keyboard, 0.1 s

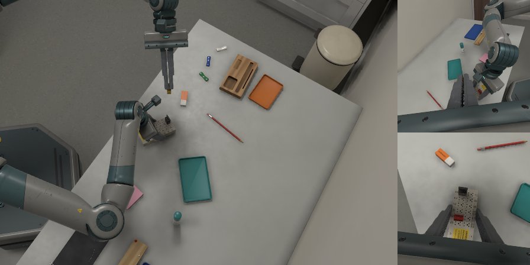R -10 1505 651, 34 92 19, 48 0 -88, 60. L 23 1242 691, 10 68 -73, -99 4 -10, 3. Camera 1527, 9 92 39, 100 -9 0

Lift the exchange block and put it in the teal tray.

R> r12 e1 x10 L> f3 s9 x3
